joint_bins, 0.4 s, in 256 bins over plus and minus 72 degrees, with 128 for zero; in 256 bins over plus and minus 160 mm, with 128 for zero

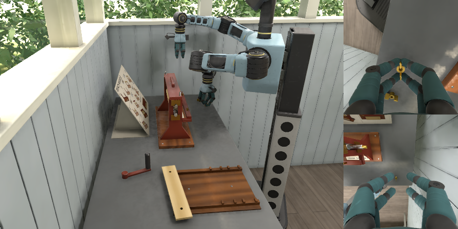R joints 110 44 -96 82 -77 99 -74, 531 -244 302, 0 0 -100, 38 -92 0, 24, tips 19 -21 131, 19 19 130, -19 20 130, -19 -19 130. L joints 86 -16 -112 78 -89 68 137, 333 -152 41, 0 -1 -100, 75 66 0, 0, tips 19 7 129, 19 -7 130, -19 -7 131, -19 7 131. Torso joints 672. Base. Camera 79 1365 705, 27 -86 -44, -95 -30 0

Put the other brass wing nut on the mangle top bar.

118 146 123 157 120 114 138 0 128 137 125 128 115 123 128 115 124 128 141 123 144 155 137 159 134 135 129 0 128 128 128 128 128 128 128 128 128 128 128 128 128 128 128 128
